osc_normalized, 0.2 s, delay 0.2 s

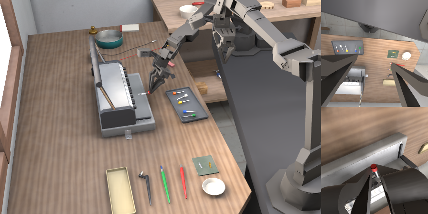R 505 -19 902, 47 32 -82, -18 95 27, 10. L 268 119 1121, 2 3 -100, 0 100 3, 66. Camera 500 1235 1753, -2 -80 -60, -100 4 -2

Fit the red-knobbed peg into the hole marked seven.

[0.010, 0.006, -0.003, 0.000, 0.000, 0.000, 0.99, 0.000, 0.000, 0.000, 0.000, 0.000, 0.000, -1.00]
